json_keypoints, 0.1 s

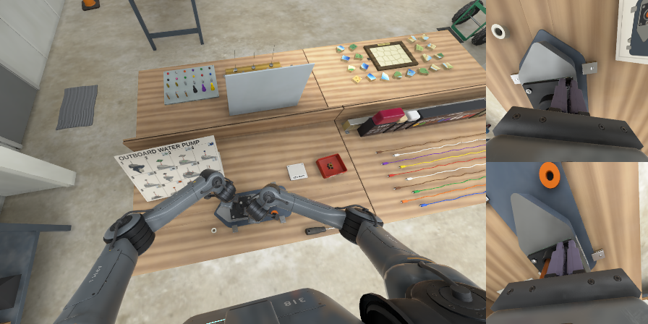R 282 -72 81, 3 3 -100, -96 27 -2, 9. L 361 21 79, -3 -4 -100, 93 -36 -2, 9. Base. Head -12 69. Camera 215 -11 966, 36 -7 -93, -20 -98 0
{"right": {"points": [278.2, -75.5, 200.5, 296.3, -75.5, 81.0, 268.1, -67.8, 80.3]}, "left": {"points": [364.9, 25.3, 199.3, 374.3, 15.4, 79.2, 347.1, 26.1, 79.7]}, "base": [0.0, 0.0, 0.000], "head": [-0.202, 1.200]}

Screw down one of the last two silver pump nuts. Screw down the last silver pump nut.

{"right": {"points": [278.6, -75.4, 200.5, 291.8, -79.2, 80.5, 273.3, -60.4, 80.8]}, "left": {"points": [364.1, 25.0, 199.5, 368.9, 10.5, 79.8, 352.2, 30.9, 79.6]}, "base": [0.0, 0.2, 0.000]}
